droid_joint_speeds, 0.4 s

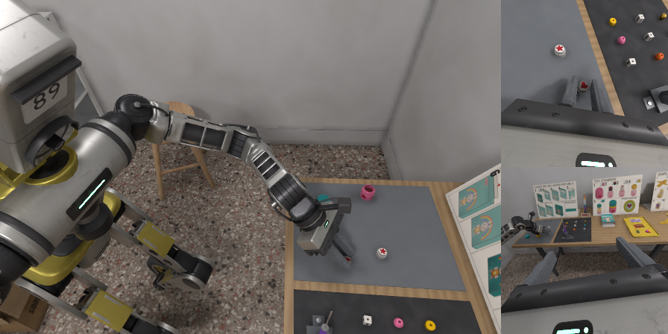R joints -10 59 90 144 -69 89 9, 260 -324 286, 89 34 -29, 39 -91 13, 110. L joints 56 29 -50 95 -148 77 39, 613 137 28, 70 -11 -70, -15 -99 0, 23. Torso joints 242. Base. Camera 568 -222 691, -29 60 -74, 93 37 -6

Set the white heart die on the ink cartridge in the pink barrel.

[0.00, 0.00, 0.00, 0.00, 0.00, 0.00, 0.00, 0.00, 0.03, 0.01, 0.02, 0.00, 0.04, 0.03, -0.02, 0.89, 0.000, 0.000, 0.000, 0.000]
